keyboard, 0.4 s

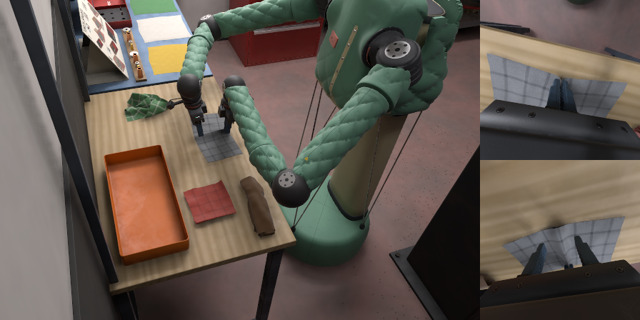R -106 1103 1234, 14 99 4, -31 0 95, 55. L 6 1139 1273, -9 100 -3, 31 0 -95, 4. Base. Camera 2011, 4 72 70, 100 -5 0

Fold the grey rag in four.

L> r18 k2 j4 x4
